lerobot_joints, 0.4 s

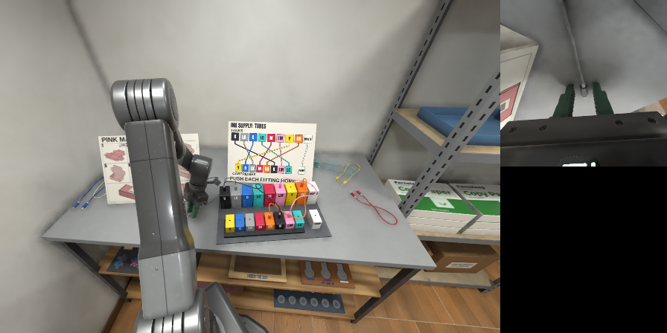R joints 26 48 88 23 57 46, 465 -178 15, -2 38 -93, -100 -5 0, 28. Torso joints 427. Base. Head -38 39. Camera -100 -54 681, 62 -48 -62, -61 -79 0
{"j1.pos": 25.6, "j2.pos": 47.7, "j3.pos": 88.2, "j4.pos": 23.3, "j5.pos": 57.2, "j6.pos": 46.3, "grip.pos": 25, "t1.pos": 427.4, "forward.pos": 0.0, "left.pos": 0.0, "turn_left.pos": 0.0, "pan.pos": -37.6, "tilt.pos": 38.5}

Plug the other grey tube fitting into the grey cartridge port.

{"j1.pos": 25.5, "j2.pos": 47.8, "j3.pos": 88.3, "j4.pos": 23.4, "j5.pos": 57.0, "j6.pos": 46.2, "grip.pos": 0, "t1.pos": 427.3, "forward.pos": 0.0, "left.pos": 0.1, "turn_left.pos": 0.0, "pan.pos": -37.6, "tilt.pos": 38.5}
